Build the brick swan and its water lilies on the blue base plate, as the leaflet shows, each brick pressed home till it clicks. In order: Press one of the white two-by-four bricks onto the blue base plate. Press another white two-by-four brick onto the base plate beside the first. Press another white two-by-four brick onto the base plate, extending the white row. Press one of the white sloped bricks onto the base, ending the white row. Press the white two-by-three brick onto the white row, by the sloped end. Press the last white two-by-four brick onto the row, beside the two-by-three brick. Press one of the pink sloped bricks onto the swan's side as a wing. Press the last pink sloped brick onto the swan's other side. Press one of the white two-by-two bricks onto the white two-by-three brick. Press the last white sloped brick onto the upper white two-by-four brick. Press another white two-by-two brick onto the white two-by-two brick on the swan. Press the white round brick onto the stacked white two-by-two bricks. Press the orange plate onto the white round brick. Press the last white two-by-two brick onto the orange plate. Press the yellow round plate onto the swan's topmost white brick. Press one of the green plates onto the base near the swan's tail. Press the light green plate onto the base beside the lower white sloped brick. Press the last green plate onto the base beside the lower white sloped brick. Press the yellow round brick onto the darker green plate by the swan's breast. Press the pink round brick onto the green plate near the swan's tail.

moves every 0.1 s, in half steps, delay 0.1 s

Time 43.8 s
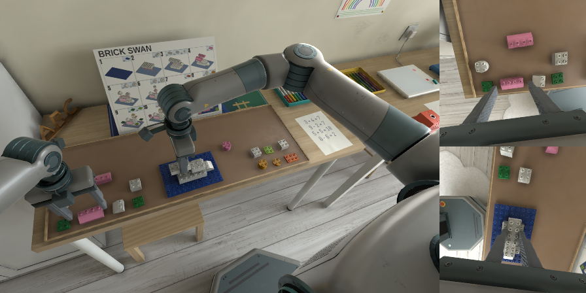C553 R483662347500600500462500593030e559588379 L420667309500600500592500540077e413578224

hold
R504512498 L498524496
R506522499 L498546496
R506528499 L498552496
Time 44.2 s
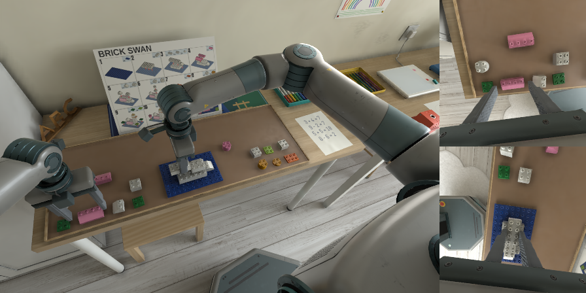C553 R483663347500600500462500593030e559588379 L420669309500600500592500540077e413578224

R503524499 L499538497
R501518498 L499520497
R501516498
R499524497
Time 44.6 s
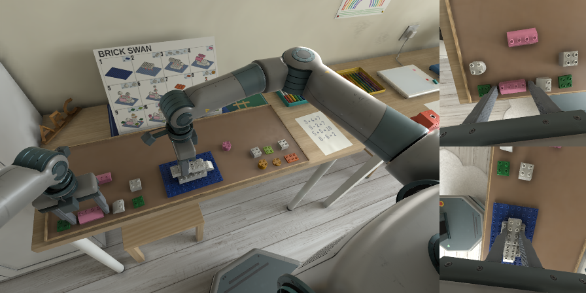C553 R483667347500600500462500593030e559591379 L420675309500600500592500540077e413581226

R499532497
R499532497500500500500
L498504499500500500474
R501516498
